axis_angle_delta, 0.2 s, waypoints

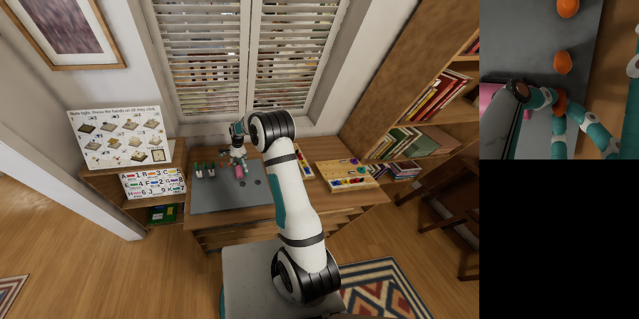R 678 111 51, 0 0 -100, 65 -76 0, 16, tips 0 -16 144, 111 -36 131, 10 13 145, -10 13 145, -111 -36 130. Base. Head -8 48. Camera 35 200 809, 65 -11 -75, -14 -99 2

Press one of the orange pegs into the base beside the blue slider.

position: 0.0 0.0 -0.3; rotation: 0.17 -0.98 0.12 0.1; gripper: 0.4; thumb: 0.0 0.8 -0.5; index: -0.3 0.1 0.3; middle: -0.5 -0.6 -0.4; ring: 0.5 -0.6 -0.4; little: 0.3 0.1 0.3
base: 0.0 0.0 0.0
